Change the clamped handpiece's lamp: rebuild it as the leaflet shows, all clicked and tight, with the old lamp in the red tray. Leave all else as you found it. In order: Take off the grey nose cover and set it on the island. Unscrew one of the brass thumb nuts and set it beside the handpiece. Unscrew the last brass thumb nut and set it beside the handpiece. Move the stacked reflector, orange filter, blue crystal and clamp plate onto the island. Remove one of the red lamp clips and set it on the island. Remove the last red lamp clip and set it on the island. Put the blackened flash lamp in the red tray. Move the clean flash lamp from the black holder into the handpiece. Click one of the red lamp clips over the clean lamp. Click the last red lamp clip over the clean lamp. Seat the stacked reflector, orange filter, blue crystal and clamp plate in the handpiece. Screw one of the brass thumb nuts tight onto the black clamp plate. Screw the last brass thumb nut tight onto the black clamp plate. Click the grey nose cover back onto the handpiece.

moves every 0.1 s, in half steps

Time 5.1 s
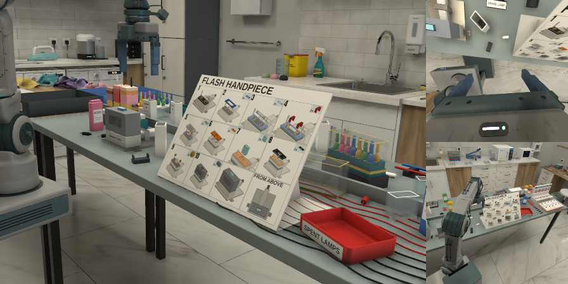C515 R452526539501600500580499439110e364476527

hold
B500500502
B500500506
B500500513
B500500521
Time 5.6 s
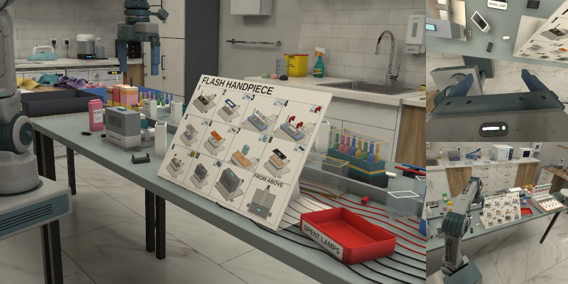C515 R452526540501600500580499440110e365476527

B500500529
B500500535
R500500502 B500500541
B500500547
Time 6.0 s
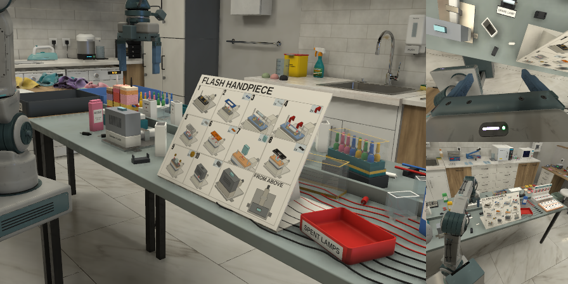C515 R450527550501600500585499448110e365476529

B500500553
B500500558
B500500563
B500500568
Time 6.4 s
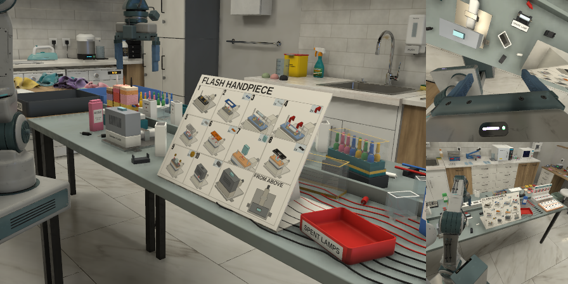C515 R446527566501600500593499462110e365476531

B500500573
B500500577
B500500581
R498500502 B500500584
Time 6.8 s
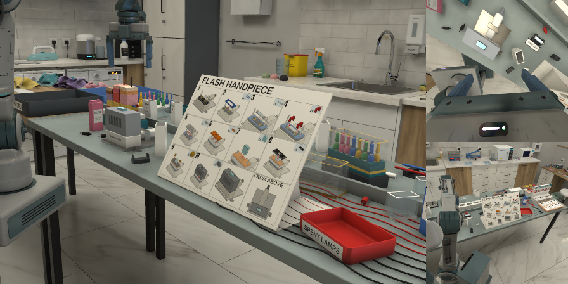C515 R438527583501600500598499480110e364476535

B500500587
B500500589
B500500591
B500500593
